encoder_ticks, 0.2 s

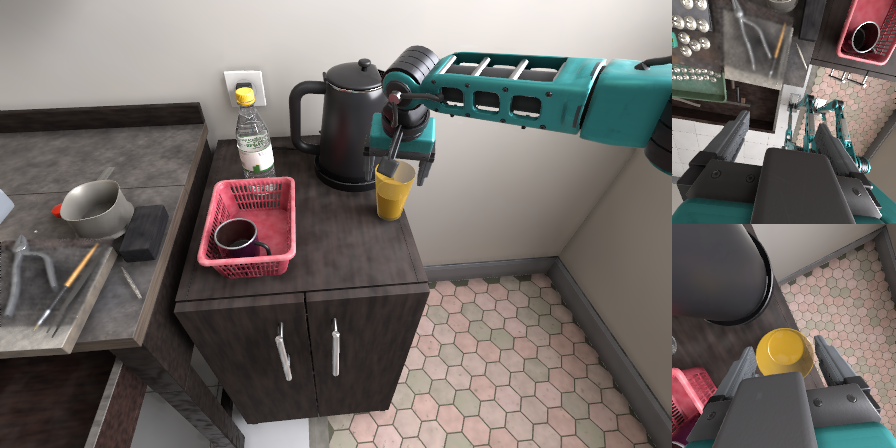R joints 85 25 -97 69 -107 72 -117, 613 -161 99, 29 -8 -96, -26 -97 0, 83. L joints -21 118 36 121 118 -87 44, 344 299 301, 0 0 -100, 0 -100 0, 94. Torso joints 131. Camera 120 -7 486, 69 -6 -72, -9 -100 0
3013,2329,947,2831,833,2862,720,83,1812,3387,2457,3424,3395,1058,2545,94,131

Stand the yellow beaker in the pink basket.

3010,2327,946,2829,832,2860,720,43,1812,3387,2457,3423,3395,1058,2545,94,131
